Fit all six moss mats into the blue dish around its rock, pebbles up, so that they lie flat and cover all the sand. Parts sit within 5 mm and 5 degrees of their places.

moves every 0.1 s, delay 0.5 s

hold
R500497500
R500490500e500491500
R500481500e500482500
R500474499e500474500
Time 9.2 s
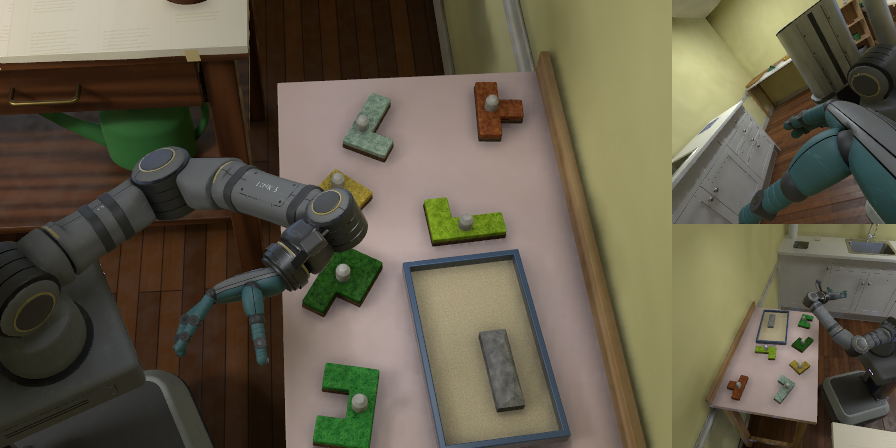C556 R466739369484517403402505517080t513490603i518589604m503590605e438764447

R500473499e501472500
R501477499e500475500
R501485500
hold
R500497500
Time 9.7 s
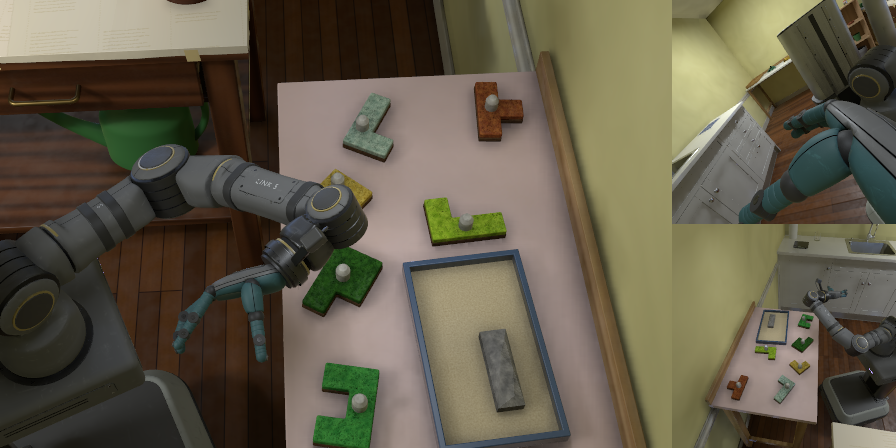C556 R466736369484517403402505517080t513490603i518589604m503590605e438761447

hold
hold
hold
B503500500
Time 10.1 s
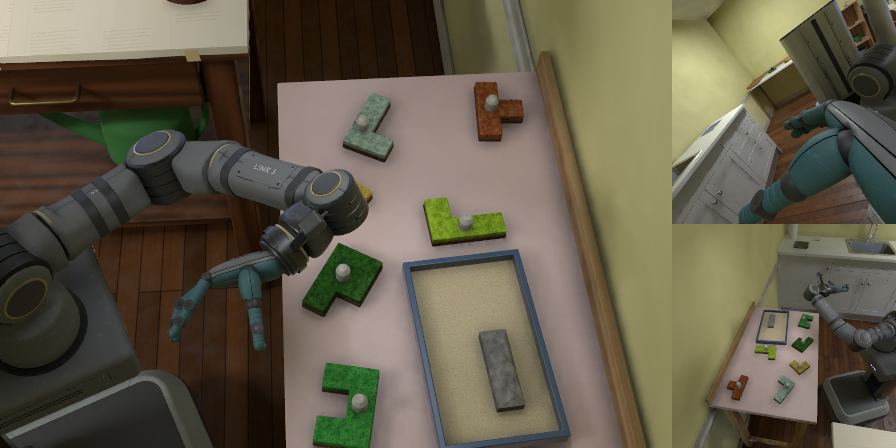C556 R466728369484517403402505517080t513490603i518589604m503590605e438753447

B514500500
B530500500
B544499501
B552499501
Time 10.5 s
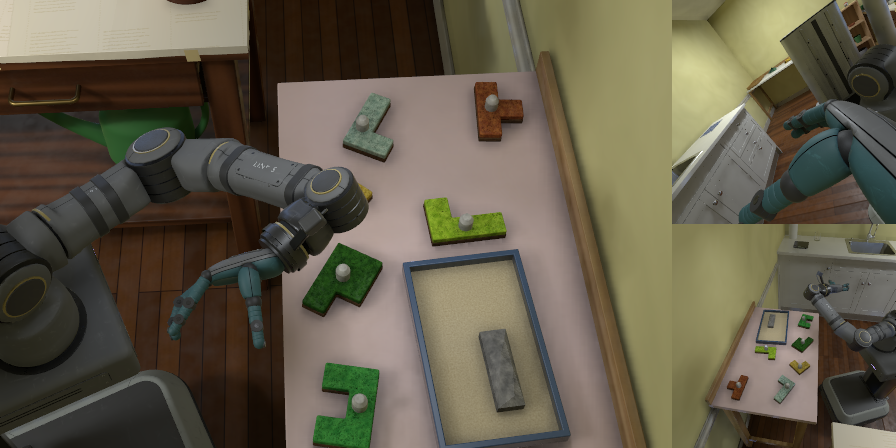C556 R466728369484517403402505517080t513490603i518589604m503590605e438753447

B553499501
B549499500
B538499500
B523500500
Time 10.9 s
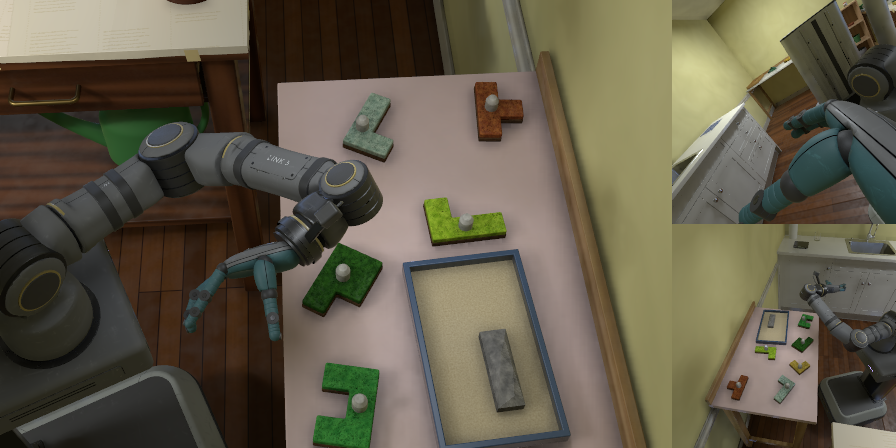C556 R473727372485517403402505517080t513490603i518589604m503590605e443753449

hold
hold
hold
hold
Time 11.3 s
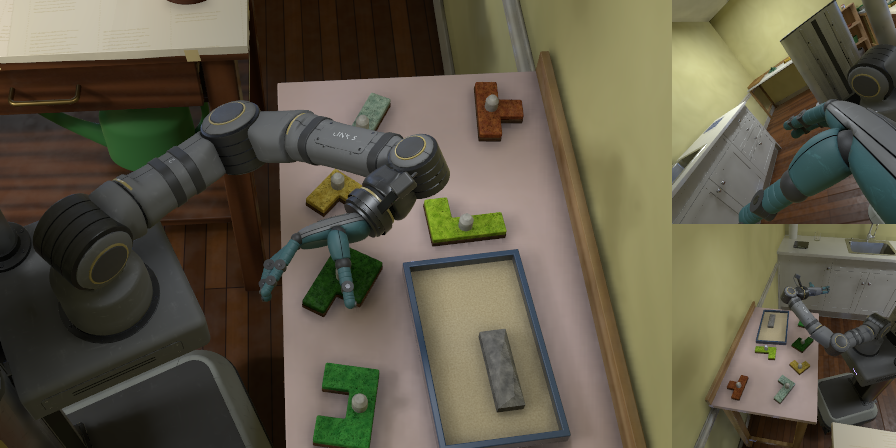C556 R493728382485517403401505516080t513490603i518589604m503590605e463753459

hold
hold
hold
R503501505501497500500t500504501i500496501m500496500
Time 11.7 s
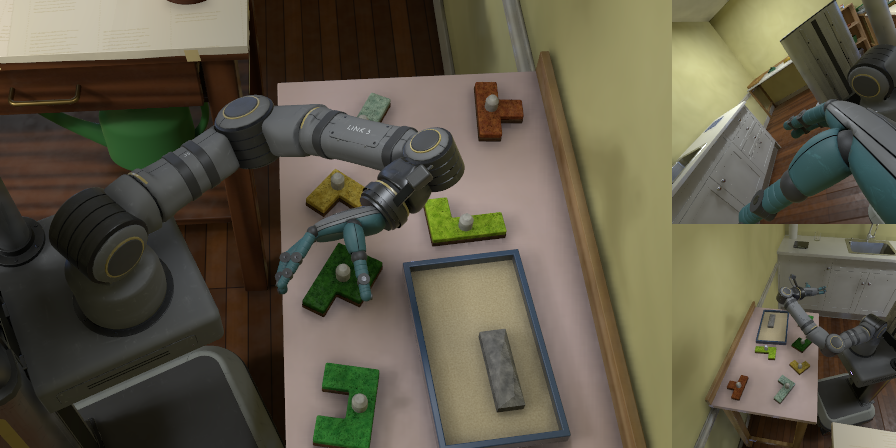C556 R496727384485517403401505516080t513490603i518589604m503590605e468753462

R506503512502493500500t500510501i500490501m500490500
R511506522503487500500t500511501i500487501m500488500
R515508531505482500500t500512500i500488500m500488500
R521511542506476501500t500511500i500489500m500488500
R525513550508472501500t500505500i500500499m500496500
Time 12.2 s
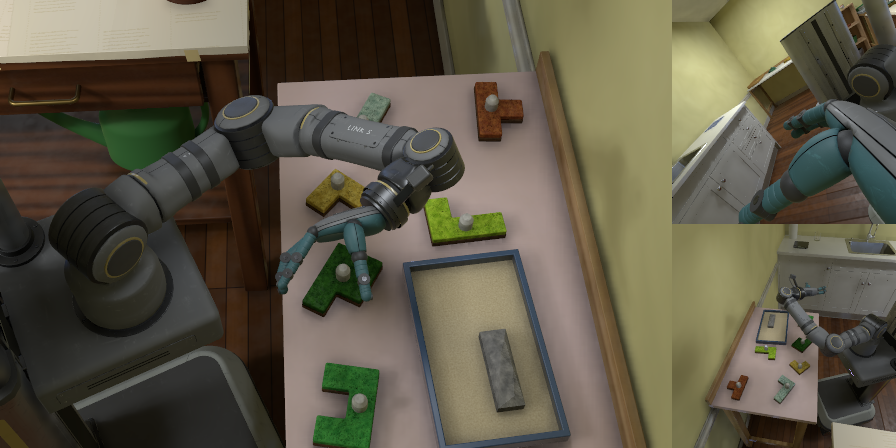C556 R496728384485517403401505516080t513490603i518589604m503589605e468753462

R527515555508469502500t500506500i500497500m500498500
R528515557509467502500t500502500m500498500
R529515557508467503500t500504500i500495500m500495500
R529515557508466504500t500503500i500498500m500498500
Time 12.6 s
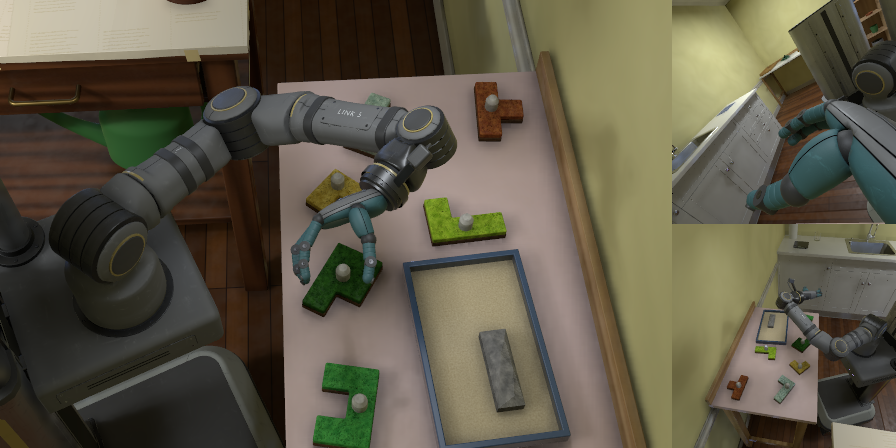C556 R500730391499521402400504502058t513503605i518574606m503575605e463753466

R530516556508466505500t500510499i500494499m500497499
R530516556507466506500t500500499i500499500m500499500
R530516555507467506500t500505500i500495500m500496500
R531516555506467507500t500497500i500501500m500499500
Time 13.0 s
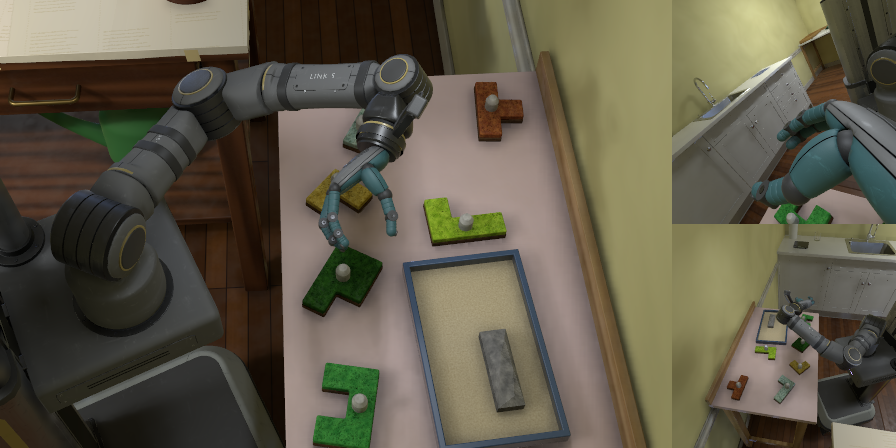C556 R510735409531530410405504468048t513509605i518570605m503571605e451753475

R531515555505466507500
R531515555505466508500t500497500m500501500e483495504
R531515555504466508500e485492502
R532516555503466508500e489490501
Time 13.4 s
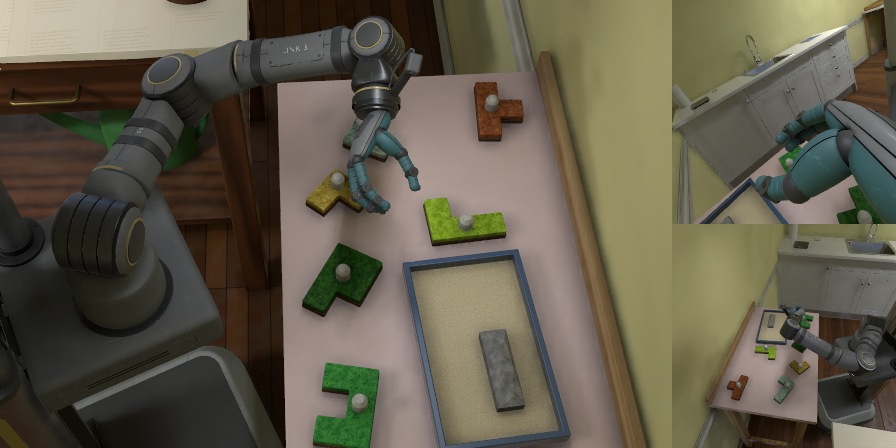C556 R520740428560539430423503436040t513514604i518566605m504567605e440751480

R533517554502466508500e493489500
R533516554502466508500e497487499
R533517554501466509500e502486498
R534518554500466509500e508488497
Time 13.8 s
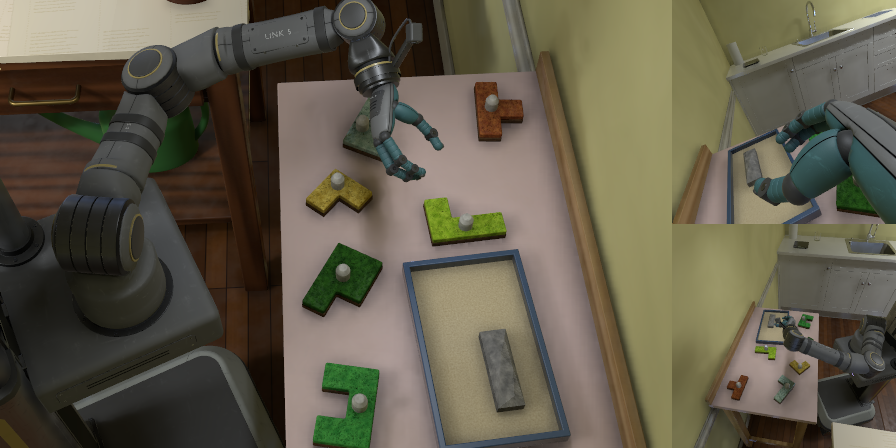C556 R531746447577548459452502412041t513513604i518566605m504566605e433749482

R534521554499466509500e514488496
R535523554499466508500
R535526554498466508500
R535528554497467508500
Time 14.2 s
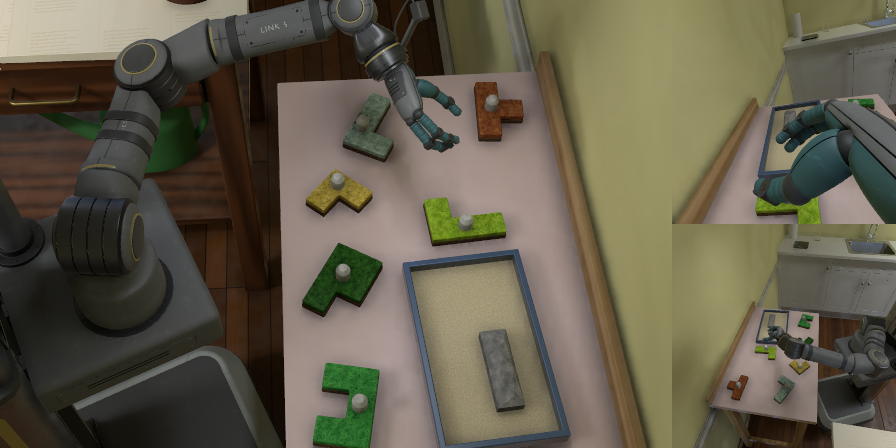C556 R542752466582556490488501401041t513512604i518566605m504567605e430746482

R534534552496467507500
R532540549496469506500
R526543538497475505500
R519543526498483503500
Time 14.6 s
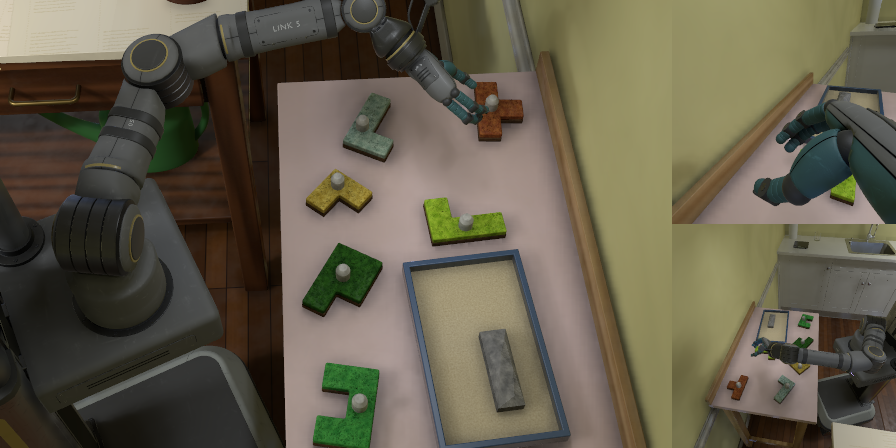C556 R552759485574564519525500403041t513512604i518566605m504567605e434742481

R511537514499490502500
R506528506
R503517501
R501508499
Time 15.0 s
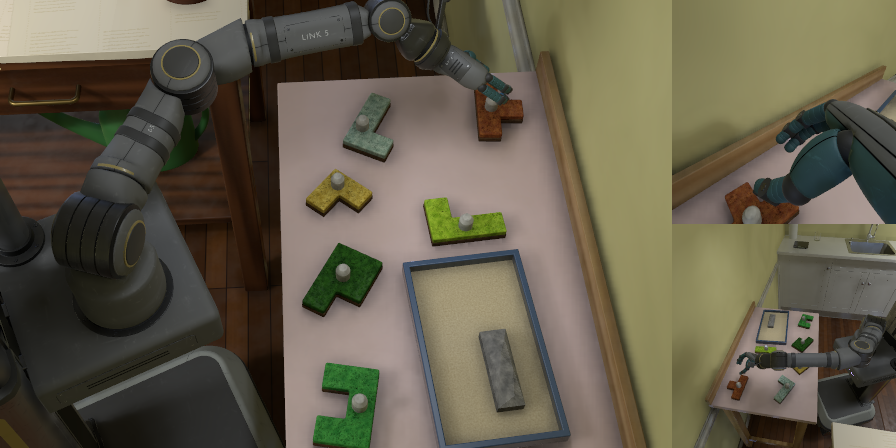C556 R562771503558571540557499418041t513512604i518566605m504567605e444741477

hold
hold
hold
hold
